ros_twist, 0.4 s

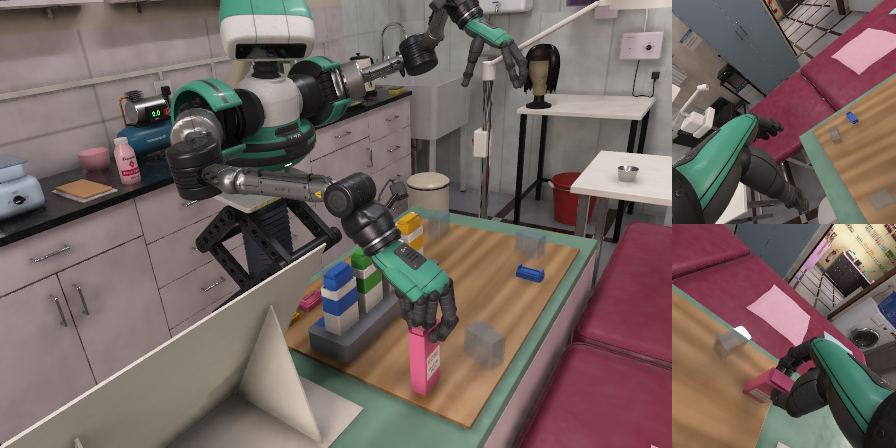R 715 -393 112, 1 -1 -100, 100 1 1, 21, tips 16 28 124, 24 64 125, 7 63 126, -10 40 61, -21 40 56. L 584 168 365, 1 -1 -100, -100 0 -1, 96, tips 15 12 123, 21 -106 124, 4 -106 125, -13 -107 122, -28 -104 102. Base. Camera 997 -918 546, -58 71 -40, 79 60 -9

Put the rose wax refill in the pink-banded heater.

right_twist: {linear: {x: -0.004, y: 0.019, z: 0.062}, angular: {x: 0.00, y: 0.00, z: 0.00}}
right_gripper: {position: 0.006}
right_thumb: {thumb_x: 0.000, thumb_y: 0.000, thumb_z: 0.000}
right_index: {index_x: 0.000, index_y: 0.000, index_z: 0.000}
right_middle: {middle_x: 0.000, middle_y: 0.000, middle_z: 0.000}
right_ring: {ring_x: 0.000, ring_y: 0.001, ring_z: -0.007}
right_little: {little_x: -0.001, little_y: 0.002, little_z: -0.007}
left_twist: {linear: {x: 0.000, y: 0.000, z: 0.000}, angular: {x: 0.00, y: 0.00, z: 0.00}}
left_gripper: {position: 0.096}
left_thumb: {thumb_x: 0.000, thumb_y: 0.000, thumb_z: 0.000}
left_index: {index_x: 0.000, index_y: 0.000, index_z: 0.000}
left_middle: {middle_x: 0.000, middle_y: 0.000, middle_z: 0.000}
left_ring: {ring_x: 0.000, ring_y: 0.000, ring_z: 0.000}
left_little: {little_x: 0.000, little_y: 0.000, little_z: 0.000}
cmd_vel: {linear: {x: 0.000, y: 0.000}, angular: {z: 0.000}}
